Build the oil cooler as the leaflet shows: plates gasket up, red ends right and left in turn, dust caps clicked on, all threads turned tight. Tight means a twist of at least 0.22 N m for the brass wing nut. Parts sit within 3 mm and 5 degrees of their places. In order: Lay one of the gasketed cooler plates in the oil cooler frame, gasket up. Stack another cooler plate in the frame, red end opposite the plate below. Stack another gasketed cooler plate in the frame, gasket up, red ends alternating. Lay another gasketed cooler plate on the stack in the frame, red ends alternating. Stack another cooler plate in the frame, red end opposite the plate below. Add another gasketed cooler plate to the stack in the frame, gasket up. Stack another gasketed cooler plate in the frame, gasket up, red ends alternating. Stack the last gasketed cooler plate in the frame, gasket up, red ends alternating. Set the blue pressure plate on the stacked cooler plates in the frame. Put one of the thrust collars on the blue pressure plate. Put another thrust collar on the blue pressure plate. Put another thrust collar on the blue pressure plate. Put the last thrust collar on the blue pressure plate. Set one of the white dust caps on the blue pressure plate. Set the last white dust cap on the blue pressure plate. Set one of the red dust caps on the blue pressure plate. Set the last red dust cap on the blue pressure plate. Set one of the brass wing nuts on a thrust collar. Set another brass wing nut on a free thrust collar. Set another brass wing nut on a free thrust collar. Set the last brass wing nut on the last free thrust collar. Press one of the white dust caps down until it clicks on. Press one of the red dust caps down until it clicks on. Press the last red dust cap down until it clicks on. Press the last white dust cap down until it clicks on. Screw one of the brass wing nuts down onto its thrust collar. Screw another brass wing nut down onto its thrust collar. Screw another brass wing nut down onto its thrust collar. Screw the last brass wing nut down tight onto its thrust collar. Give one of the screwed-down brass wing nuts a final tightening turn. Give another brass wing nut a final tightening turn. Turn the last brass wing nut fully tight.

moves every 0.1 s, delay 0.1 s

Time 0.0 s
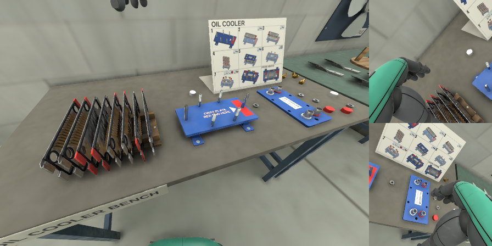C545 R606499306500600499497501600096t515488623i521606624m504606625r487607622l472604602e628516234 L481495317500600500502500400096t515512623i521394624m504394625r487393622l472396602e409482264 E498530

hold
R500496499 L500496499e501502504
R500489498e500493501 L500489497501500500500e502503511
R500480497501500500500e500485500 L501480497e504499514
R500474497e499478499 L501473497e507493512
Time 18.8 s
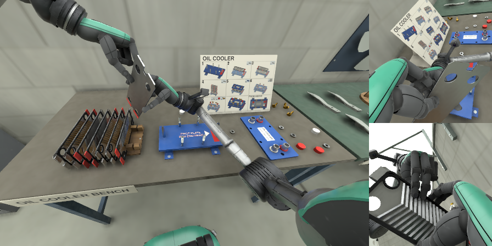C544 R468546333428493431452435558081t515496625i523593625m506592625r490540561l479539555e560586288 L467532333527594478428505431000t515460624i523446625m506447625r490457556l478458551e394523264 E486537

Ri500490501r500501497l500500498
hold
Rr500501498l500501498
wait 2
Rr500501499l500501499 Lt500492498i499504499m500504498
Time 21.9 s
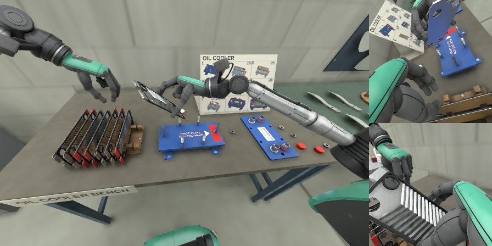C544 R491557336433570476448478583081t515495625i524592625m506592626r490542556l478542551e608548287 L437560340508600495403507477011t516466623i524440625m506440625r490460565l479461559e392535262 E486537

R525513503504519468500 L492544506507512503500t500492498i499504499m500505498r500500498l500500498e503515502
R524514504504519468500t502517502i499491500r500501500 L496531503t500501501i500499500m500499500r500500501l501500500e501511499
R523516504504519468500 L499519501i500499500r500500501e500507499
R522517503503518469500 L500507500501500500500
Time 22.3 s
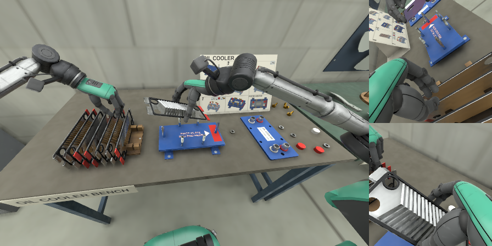C544 R503564338467594495467493594081t516495625i523592625m506592626r490543556l478542551e606543292 L435574343506600500401506488010t515465624i523440625m506440625r490460566l479461559e393540263 E486537

R519521501502516473500 Lt500502500l500500501
R514525501502512479500
R508526501501507486500
R503522500
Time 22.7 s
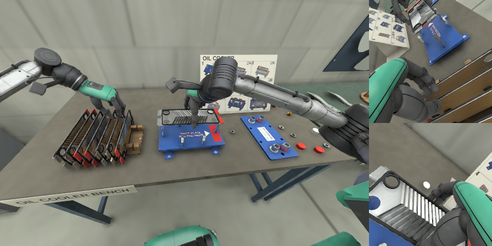C544 R510574339497600502483498599081t516495625i523592625m506592626r490543556l478542550e599544298 L435575342506600501401506488013t515467624i523440625m506439625r490460566l479461560e393540262 E486537

R501514499
R500506499
hold
hold
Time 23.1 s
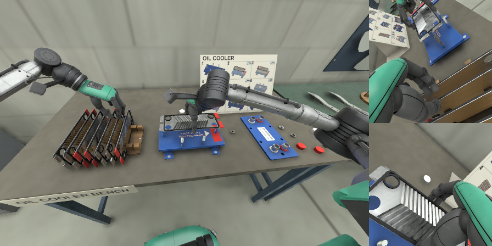C544 R510578339498600502483498599081t516495625i523592625m506592626r490543556l478542550e598546297 L435575342506600501401506488013t515467624i523440625m506439625r490460566l479461560e393540262 E486537

Rt499517502
R501501500 L500504499
R503505499501499500500 L501511498500501501500
R503509499 L501517498
R502512499 L500518499
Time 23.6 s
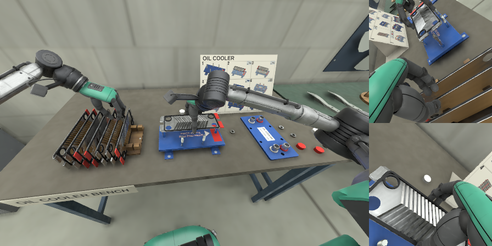C544 R511579339499600502482498598081t515495625i523592625m506592626r490543556l478542550e600546296 L435578342505600501401505489013t515467624i523440625m506439625r490460566l479461560e393542262 E486537

R500515500 L500514499t500495500i500504500m500505500
R500520500 L500507500
R500523500 Li500504500m500504500
R500523500 Lt500496500i500504500m500505500
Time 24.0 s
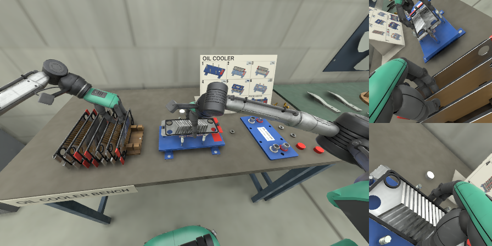C544 R511587339499600502482498598081t515495625i523592625m506592626r490543556l478542550e600549295 L435583342505600501401505489005t515463624i523443625m506443625r490460566l479461560e393544262 E486537

R500519500 Lt500496500i500504500m500505500
R500514499 Lt499500500i500504500m500501500
R500508500 L500499499t500499499i500502500m500502499
Lt500492497i499502499m500504498r500500499l500500499
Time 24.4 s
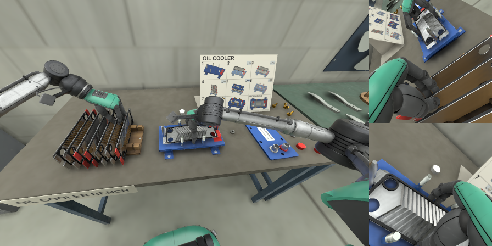C544 R511594339498600502482498598081t515495625i523592625m506592626r490543556l478542550e600551294 L435583342505600501401505489002t515463625i524446626m506446626r490460566l479461560e393544262 E486537

Rt500508502i500495501m500496500 L500494497504500501500t501484495i499505498m499507497r500500497l500500497
Rt500501500i500501500m500501500 L501484493512500502500t502481493i498507497m499508496l501500497
Rt500499500 L501476490518500502500r500500497
Ri500502500m500502500 L501474489521500502500i498508496m499509495r500500497l501499497
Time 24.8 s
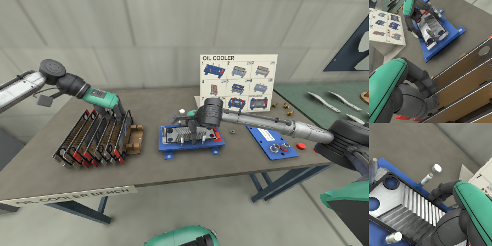C544 R511595339498600502482498598084t516494625i523593625m506592626r490543556l478542550e600551294 L435579341503599512401504489000t515460624i523446625m506446626r490460563l479461557e387543255 E486537

R500497499t500499500i500502500m500502500 L501475489521500502500
R500494499t500498499i500503500m500503500 L502477489520501502500r500500497e483493469
R500484500t500495499i500508500m500510500r500498503l501498503 L502478489520501502500m500509496r500500497l500500498
R500469500i500506501r500497504l500499503 L502479488520500502500
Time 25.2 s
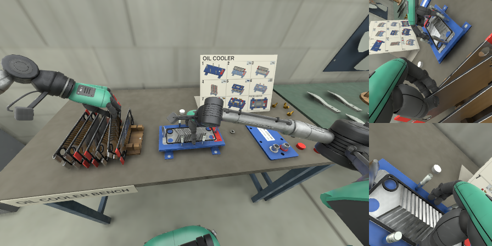C544 R511593339498600502482498598088t516493624i523596625m506595626r490543556l478542551e600551294 L436569337500591541400504491000t515460624i523446625m505447625r490460560l479460555e380541242 E486537

R498459499499500501500r500498507l501498506 L501480488519500502500r500499497l500500498
R495456500497501503500t500501500i500502499l500499504e495485509 L501479489518500502500
R490460502493503508500r500500504e492487510 L501475492514500501500
R483463503488505514500l500500502e490492510 L501468496508500500500t501484494r499499499l500499499
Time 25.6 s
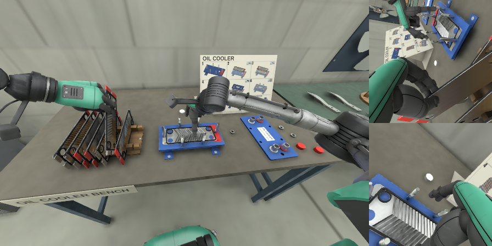C544 R510577339495600499483500599096t515490623i523600626m506603626r490541563l478540556e598545298 L436559334497577564400503491000t515460624i523446625m506446626r490459557l479460552e376539230 E486537

R476468504482507520500r500500502 L501461499504500500500
R470470506478509524500r500500502l501500502 L501457500
R469475506476510527500 L507462500500499500500r500499499l500499499
R471478505476510528500 L517472501500496500500
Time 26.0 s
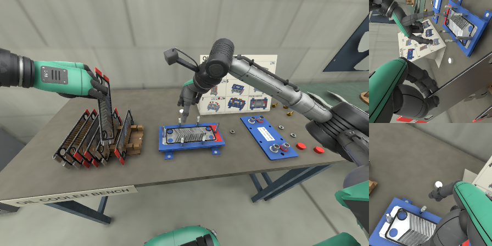C544 R498563340465590476491523597096t515491624i523600626m506603626r490540565l478539558e592546302 L436543333496573568400503491000t515460624i523446625m506447626r490458557l478459552e377535233 E486537

R475482504476510528500l500500501 L528482501500493500500
R480485503476510528500 L536490501500491500500e507492522
R484490502476510528500 L540496501500490500500e509493525
R488493502476510528500 L541500500500489500500e511494527
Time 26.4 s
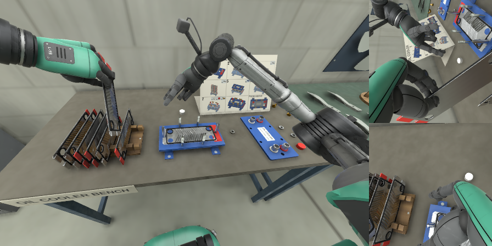C544 R486554341429556457490552585096t515491624i523600626m506603626r490540566l478539559e590553300 L448537334489573567402503481000t515460624i523446625m506447626r490458556l478458551e380532243 E486537

R488495501477510527500 L538501500500490499500e513496528
R488496499477509526500e504523486 L533500500500491499500e513495526
R485498496482507521500 L526501500500493500500
R484498494490505513500 L520500500500495500500
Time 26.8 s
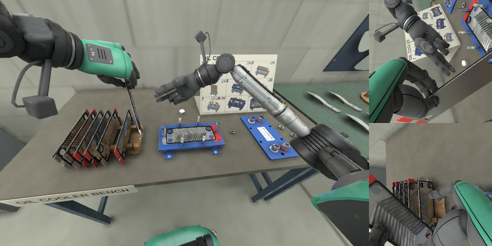C544 R480551341410510457476571566096t515491624i523600626m506603626r490540566l478539559e591562295 L463537334480573565406504467000t515460624i523446625m506447626r490458556l478458551e385530253 E486537

R486500494496502505500 L512500500500497500500
R493500496
R498500499500500500500
hold
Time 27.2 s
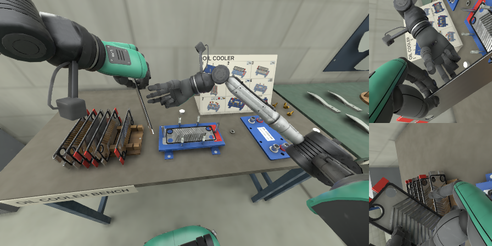C544 R476550339409501460473573563096t515491624i523600626m506603626r490540566l478539559e590564295 L467538334477573564407503463000t515460624i523446625m506447626r490458556l478458551e387530256 E486537

hold
hold
R494501494499498498500
R488503490499497496500
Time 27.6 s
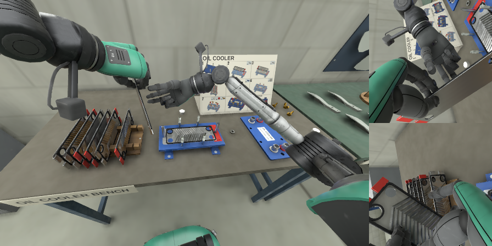C544 R475550339409501459473573562096t515491624i523600626m506603626r490540566l478539559e589564295 L467538334477573564407503463000t515460624i523446625m506447626r490458556l478458551e387530256 E486537

R484503489499498497500
R484501491
R489500494
L501499499
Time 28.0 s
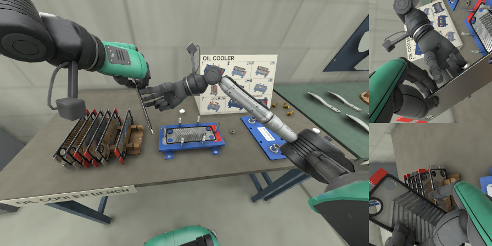C544 R469551335410503457473575561096t515491624i523600626m506603626r490540566l478539559e585565297 L467538334477573564407503463000t515460624i523446625m506447626r490458556l478458551e387530256 E486537

hold
Rt500506501i500502499m500498500
Rt500508501i500500499m500496500
hold
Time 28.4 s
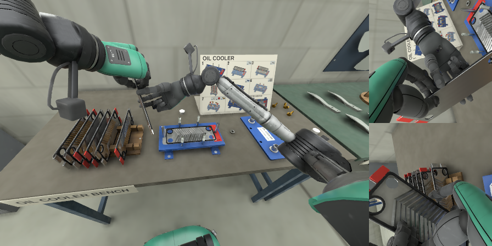C544 R469552335410503457474575561092t516493624i523599626m506602626r490540566l478539559e585565297 L467538334477573564407503463000t515460624i523446625m506447626r490458556l478458551e387530256 E486537

Rt499505500m500496500
Rt499499500i501507498m501496500
Rm501496500
Rt500499500m500496500
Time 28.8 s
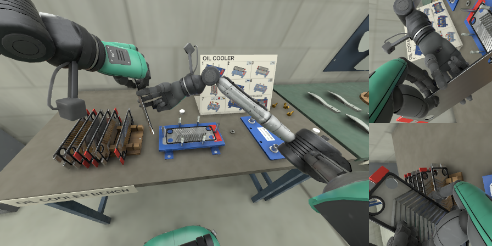C544 R469552335410503457474575561087t515496624i523599626m506597626r490540566l478539559e585565297 L467538334477573564407503463000t515460624i523446625m506447626r490458556l478458551e387530256 E486537

Ri500503499m500496500
R500499499t500501500m500500499
Rt500508501i500498501m500498500r500500499l501500499
Rt500515502i500494502m500494500r500500497l501500497
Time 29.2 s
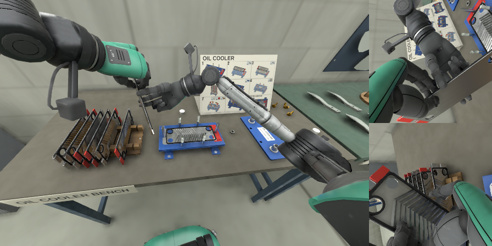C544 R469552335410503457474575561088t515496624i524603625m506596625r490540566l478539559e585565297 L467538334477573564407503463000t515460624i523446625m506447626r490458556l478458551e387530256 E486537

Rt501519502i500492502m500491500
Rt501516502m500490500r500500497
Rt501515501i500495501m500488500r500500497l500500498
Rl501500498
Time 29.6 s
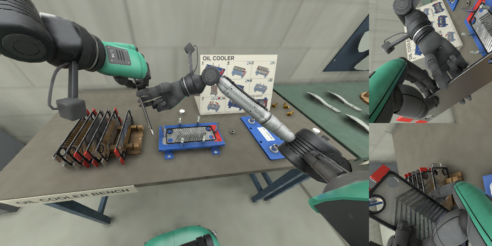C544 R469551335410503457474575561082t515500625i524598627m506596625r490540563l479539557e585564297 L467538334477573564407503463000t515460624i523446625m506447626r490458556l478458551e387530256 E486537

R500500500r500500497l501501498
Rt500516501i499497501r500501497l500501498
hold
Rr500501497l500500498
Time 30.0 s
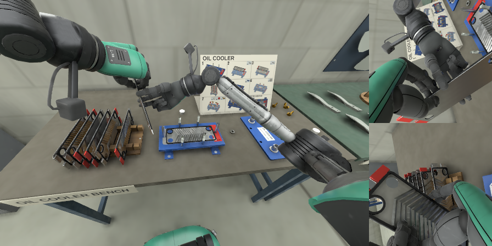C544 R469551335410503457474575561082t515500625i523598627m506595625r490541559l479541553e585565297 L467538334477573564407503463000t515460624i523446625m506447626r490458556l478458551e387530256 E486537

hold
Rr500501498l500501498
Lt500484494i499508497m499510494r500499500
hold
Ri500496501r499501499 Lt500488496i499506498m499507496
L500500500t500496499i499502499m500502499r500501500
Lt500501500i499499500m500499500
Li499498500m500498500
Lt500502500i500498500m500498500
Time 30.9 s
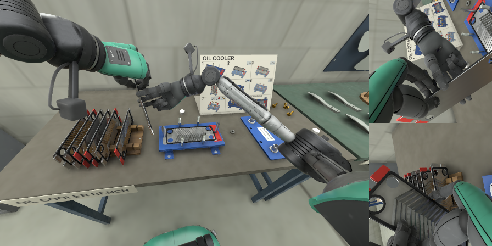C544 R469552335410503457474575561082t515500625i523598627m506596625r489542556l478542551e585565297 L467538334477573564407503463003t516462625i523444625m506445626r490458556l478458551e387530256 E486537

Lt500502500i500498500m500498500
Lt500506500i500494500m500493500r500500501l500501501
Lt500506500i500494500m500492500r500501502
Lm500494500r500501506l501502505
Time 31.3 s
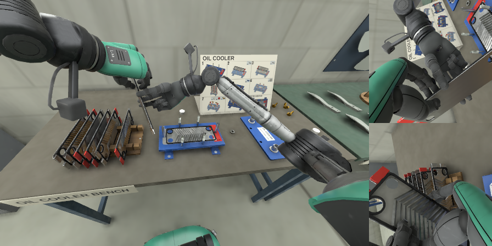C544 R469552335410503457474575561082t515500625i523598627m506596625r489542556l478542551e585565297 L467538334477573564407503463013t515467625i523439625m506439626r490458557l478459551e387530256 E486537

Lr500501504l501501504
hold
Lr500500502l501502503
L500499499l501501503
L502495496r500500502
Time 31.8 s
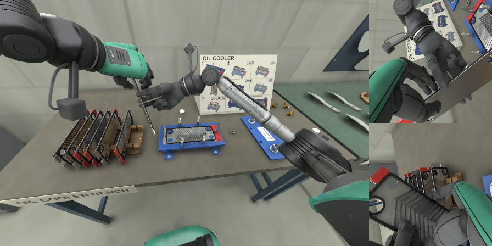C544 R469552335410503457474575561082t515500625i523598627m506596625r489542556l478542551e585565297 L467538334477573564407503463017t515469624i523437625m506437626r490459562l479461556e387530256 E486537

L505490492r500500502
L509482487r500500502l500500501
L507477481r500500502l500500501
L486480474l500500501
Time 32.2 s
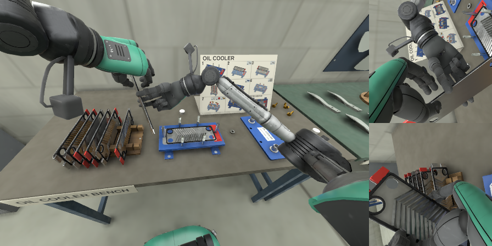C544 R469552335410503457474575561082t515500625i523598627m506596625r489542556l478542551e585564297 L469532330477573564407504463017t515469625i523437625m506437626r490459564l479461558e388527257 E486537

L462491472497501499500m500501500r500501501
L456511487489504497500
R501500499502499498500 L463530508481507495500t500499500i500501501
R513503502509497489500 L472545527475509493500
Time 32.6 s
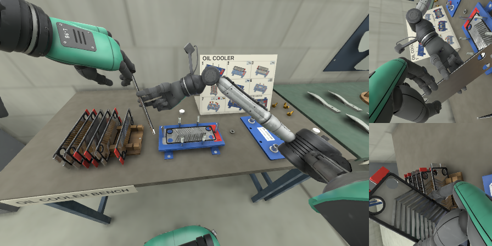C544 R469551335410503457474575561082t515500625i523598627m506596625r489542556l478542551e586564298 L457533323482580558406503467017t515469625i523437625m506438626r490460566l479461559e381530246 E486537

R525506505517494480500 L477552536472510492500i500502500m500501500e512516522
R531507504522491476500 L479555538471511492500e519515532
R531507502523491474500 L479554536472510493500t500499500
R529507501523491474500 L481551530477508494500
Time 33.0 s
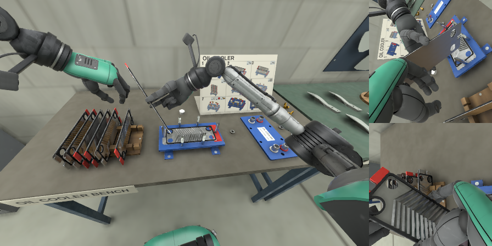C544 R479556336420539454487563576082t514500625i523598627m506596625r489542556l478542551e590555300 L447555336499597522402503481015t516468624i523439625m506438626r490460566l479461559e388537257 E486537

R528508501523491474500 L485547523482506496500
R529509500522491474500 L491536513490504498500
R529509500522491474500 L497524505
R528509499523491474500 L499512500
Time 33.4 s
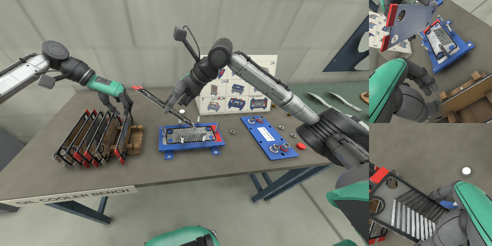C544 R493561337448578465495539592082t514500625i523598627m506596626r489542556l478542551e592547301 L443573343506600500401506489014t516467624i523439625m506439626r490460566l479461559e396542265 E486537

R527510498523491475500t502515501m499489500r500501500
R527513498522492475500
R525516499520493477500
R519520500515494482500e508497496
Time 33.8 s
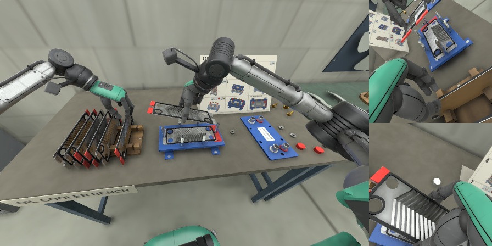C544 R506567337484598490492509599082t516500625i523598627m505595626r490543556l478542551e596544300 L443575343505600500401505489014t516467624i523439625m506439626r490460566l479461559e396543265 E486537

R512523500510496488500t499516501i501496501e506500496
R506521499505498494500
R502516499
R500508499
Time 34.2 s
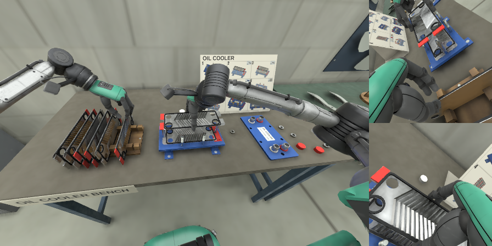C544 R511576338499600502487498599082t516500625i524597627m505595626r490543556l478542551e598545298 L443575343505600500401505489014t516467624i523439625m506439626r490460566l479461559e395543265 E486537

hold
hold
R500499500
Rt498515500m501489499
hold
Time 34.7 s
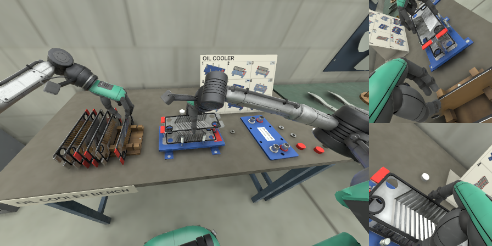C544 R511578338499600502487498599082t515500625i524597627m506596626r490543556l478542551e598545298 L443575343505600500401505489014t516467624i523439625m506439626r490460566l479461559e395543265 E486537

R500498500
hold
R500499500
Rt501516501i499497501
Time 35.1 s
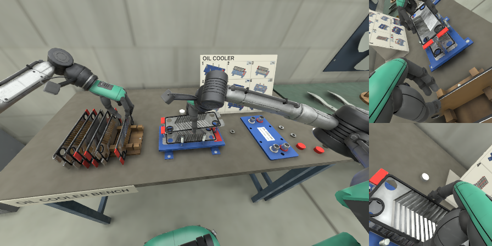C544 R511578338499600502487498599082t514499625i524597627m507595625r490543556l478542551e598545298 L443575343505600500401505489014t516467624i523439625m506439626r490460566l479461559e395543265 E486537

hold
R501501500500500502500 L500504499
R501505500500501505500 L500512499
R501508499500501506500 L500518499
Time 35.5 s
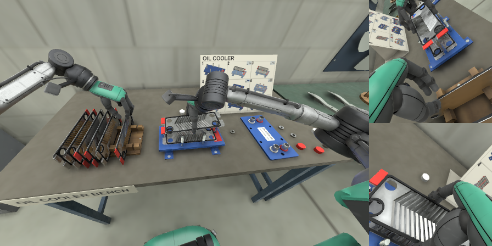C544 R511579338496600502488498599082t515499625i524597627m506595625r490543556l478542551e599545297 L443577343505600500401505489014t516467624i523439625m506439626r490460566l479461559e395544264 E486537

R500511499 L500520500e499505497
R500515500 L500515500t499495500i500505500m500506500
R500520500
R501523500 Lt500495500i500505500m500506500
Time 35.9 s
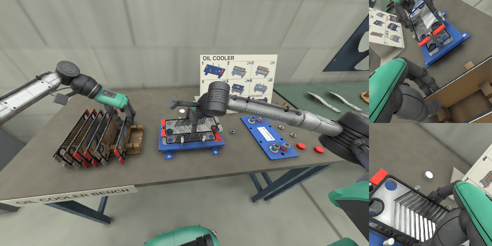C544 R511585338493600502488498599081t515499625i524597627m506595625r490543556l478542551e601548295 L443583343505600500401505489007t515464625i523443626m506443626r490460566l479461559e395545264 E486537

R501524500 Lt500495500i500505500m500506500
R500521500 Lt500495500i500505500m500506500
R500515499 Lt500498499i500501499m500502499
R500507500 Lt501492497i499503498m500503497l500499499
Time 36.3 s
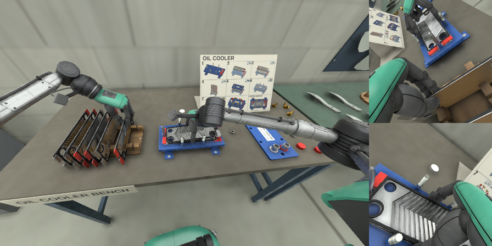C544 R511594338493600502488497599081t515499625i524597627m507595625r490543556l478542551e601551293 L443583343505600500401505489001t515463625i524446626m507447627r490460566l479461559e395545264 E486537

Lt502485494i499505497m499506495r500500497l500500498
R500501500t501508501i500499500m500495500 L500495498504500500500t502482493i499507497m499508495l501500497
Rt500501500i500501500m500501500 L501487495511500501500r500500497l501500497
Rt500499500 L501480492516500502500i498507497r500500497
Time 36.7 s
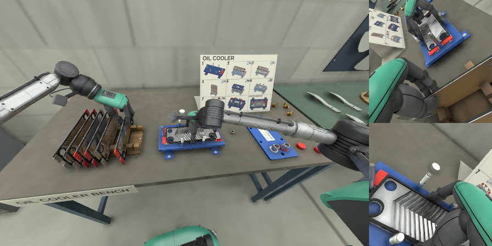C544 R511595338493600501488498599082t515498625i524596627m507595625r490543556l478542551e601551293 L443581342504600507401505489000t515460624i524446625m506446625r491460563l479461556e393545261 E486537

Rt500499500i500502499m500502500 L501477490517500502500r500500497l500500498
R500498499t500498500m500502500 L502477490517500502500r500500497l500500498
R500495499t500498500m500503500 L502479491517500501500
R500484499t500496500i500503499m500504500 L502481491517500501500r500499497l500499498
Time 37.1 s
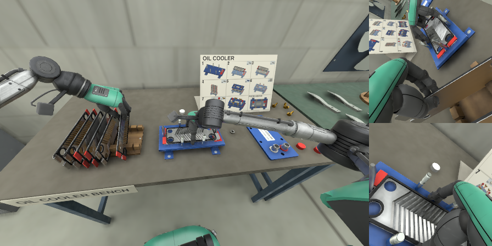C544 R511594338493600502488498599086t514496624i523595627m507598625r490543556l478542551e601551293 L443572340501595532401505490000t515460624i523446625m506446625r491460560l479461554e385544251 E486537

R500469499e499487505 L501482490517500502500
R499459500499500501500t500496500i500507499m500504500r500498502l500499501 L501482490517500502500
R496457500497501503500i501509498r500498504l501497503 L501482490517500502500i499508497r499499499l500499499
R490460502494502507500t501498500i501508498r500498507l501498505 L502482491516500502500
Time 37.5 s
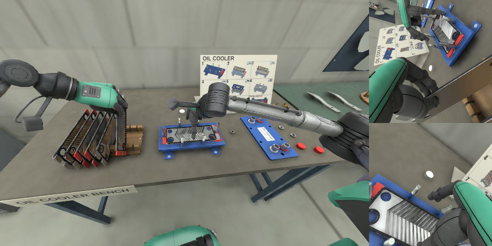C544 R510579338491600500489499599095t514491624i523600626m507603625r490541558l478540552e600546296 L443564337498584555401504491000t515460624i523446625m506446625r491459557l479460552e380543241 E486537

R483462503489504513500l501499503 L501482492516500502500
R477466505483506519500i500501500l500500502 L502479494512500501500r500499499l500499499
R470469506479507524500r500500502l500500502 L504472497506500500500e498490498
R468473506477508527500r500500502 L509468499501498500500
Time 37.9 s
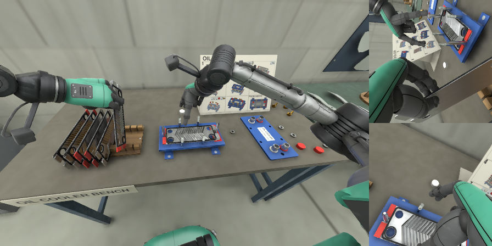C544 R500564339466592480495519598096t515490624i524603625m507603625r490541563l478539556e595545300 L444555335497573568400504491000t515460624i524446625m506446625r490458556l478458551e378540235 E486537

R470477506477508528500r500500502 L514471500500495500500r500498499
R475481506476508528500r500500502l501500502e494510501 L522475500500493500500
R480485504476508527500 L528479500500491500500
R485489503477508527500 L531483500500489500500
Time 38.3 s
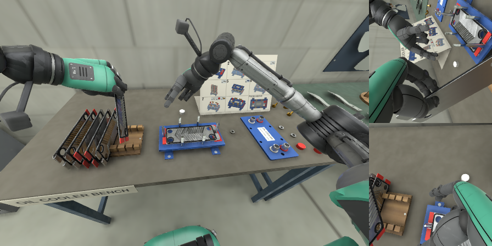C544 R487555341431560460492549587096t515490624i524603625m507603625r490541566l479539559e591549301 L452544335490573567402504481000t515460624i524446625m506446625r490457556l478458551e380537243 E486537

R488494502477508528500l500500501 L529487500500489500500
R489496501477508527500 L526490500500491500500
R488497499477508526500 L523492499500493500500
R486498497482507520500 L519493499500494500500
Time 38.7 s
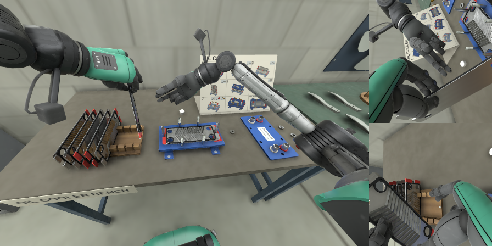C544 R481551341411514456478570568096t515490624i524603625m507603625r490541566l478539559e592559296 L463540335481573565405504468000t515460624i524446625m506446625r490457556l478458551e385535253 E486537

R484499494490504512500 L514494499501495500500
R487499494 L509496500501496500500
R493500496499500501500
R498500499500500500500 L501499500
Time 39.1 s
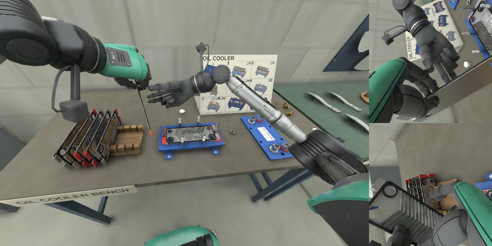C544 R476550339409500459472573562096t515490624i524603625m507603625r490541566l478539559e591563295 L467538335477573565407504463000t515460624i524446625m506446625r490457556l478458551e388534257 E486537

hold
hold
L500499499
hold
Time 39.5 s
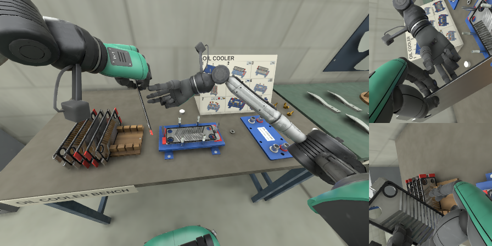C544 R476550339409500459472573562096t515490624i524603625m507603625r490541566l478539559e590563295 L467538335477573565407504463000t515460624i524446625m506446625r490457556l478458551e388534257 E486537

R500500498 L500500499499500500500
L500500499
L500499499
hold
hold
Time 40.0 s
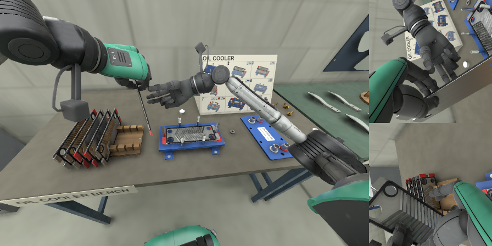C544 R476550339409500459472573562096t515490624i524603625m507603625r490541566l478539559e591563295 L467538335477573564407504463000t515460624i524446625m506446625r490457556l478458551e388533257 E486537

R495502496501500500500
R489505492502501499500
R484504490
R484501491
